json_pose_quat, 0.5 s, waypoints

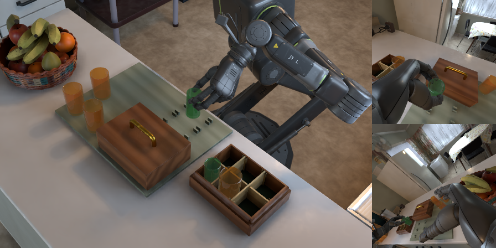R 455 -132 302, -14 97 -19, 99 14 -2, 96, tips 15 -12 123, 21 106 124, 4 106 125, -13 107 122, -28 104 102. L 432 370 167, 59 -36 -73, -52 -86 0, 34, tips 15 -19 124, 23 -68 125, 6 -69 125, -11 -42 56, -22 -41 51. Base. Camera 868 1167 1039, -31 -60 -73, -90 44 2
{"right": {"position": [0.455, -0.132, 0.302], "rotation": [0.484, -0.511, -0.579, -0.412], "gripper": 0.096, "thumb": [0.015, -0.012, 0.123], "index": [0.021, 0.106, 0.124], "middle": [0.004, 0.106, 0.125], "ring": [-0.013, 0.107, 0.122], "little": [-0.028, 0.104, 0.102]}, "left": {"position": [0.432, 0.370, 0.167], "rotation": [0.100, 0.896, -0.249, 0.355], "gripper": 0.034, "thumb": [0.015, -0.019, 0.124], "index": [0.023, -0.068, 0.125], "middle": [0.006, -0.069, 0.125], "ring": [-0.011, -0.042, 0.056], "little": [-0.022, -0.041, 0.051]}, "base": [0.000, 0.000, 0.000]}

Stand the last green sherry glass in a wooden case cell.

{"right": {"position": [0.454, -0.131, 0.302], "rotation": [0.484, -0.511, -0.578, -0.412]}, "left": {"position": [0.396, 0.518, 0.175], "rotation": [0.047, 0.923, -0.121, 0.363], "gripper": 0.020, "thumb": [0.016, -0.038, 0.120], "index": [0.023, -0.061, 0.123], "middle": [0.006, -0.059, 0.122], "little": [-0.021, -0.041, 0.052]}}
